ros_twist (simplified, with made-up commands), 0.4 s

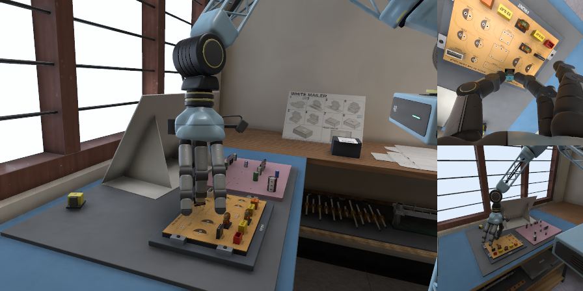R 571 298 92, -10 12 -99, -46 87 15, 15, tips 0 -21 175, 30 95 176, 0 17 177, -30 96 176. Base. Camera 346 827 330, 33 -92 -23, -94 -35 6

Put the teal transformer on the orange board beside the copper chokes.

twist: {linear: {x: -0.091, y: -0.065, z: -0.013}, angular: {x: 0.21, y: -0.24, z: 1.59}}
gripper: {position: 0.001}
thumb: {thumb_x: 0.000, thumb_y: 0.000, thumb_z: 0.000}
index: {index_x: 0.000, index_y: 0.000, index_z: 0.000}
middle: {middle_x: 0.000, middle_y: 0.000, middle_z: 0.000}
ring: {ring_x: 0.000, ring_y: 0.000, ring_z: 0.000}
cmd_vel: {linear: {x: 0.000, y: 0.000}, angular: {z: 0.000}}
